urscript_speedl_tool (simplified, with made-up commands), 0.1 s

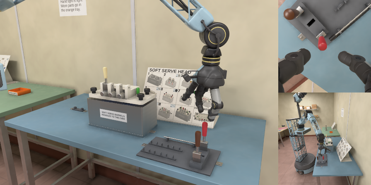R 240 298 806, -2 100 7, -26 -8 96, 48, tips 0 -37 176, 30 122 160, 0 35 178, -30 122 160. Base. Camera 486, -1 26 96, 100 3 0

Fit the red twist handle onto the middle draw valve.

speedl(in_tool([0.004, -0.004, 0.051, 0.00, 0.00, 0.04]), a=5)
rq_move(175)
set_thumb([0.000, 0.016, -0.003])
set_index([0.000, -0.009, 0.009])
set_middle([0.000, 0.000, 0.000])
set_ring([0.000, 0.000, 0.000])
set_base([0.000, 0.000, 0.00])
